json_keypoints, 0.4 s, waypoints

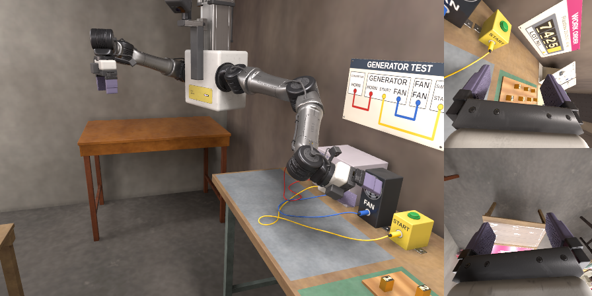R 564 93 379, 0 0 -100, 0 100 0, 94. L 183 918 176, -63 66 -41, 25 67 70, 94. Base. Camera 922 1263 527, -58 -75 -31, -79 61 2
{"right": {"points": [564.2, 93.5, 498.9, 564.2, 36.5, 378.9, 564.1, 150.5, 378.9]}, "left": {"points": [258.5, 839.2, 225.9, 197.3, 956.5, 216.0, 169.5, 880.4, 136.5]}, "base": [0.0, 0.0, 0.000]}

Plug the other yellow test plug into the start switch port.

{"done": true}
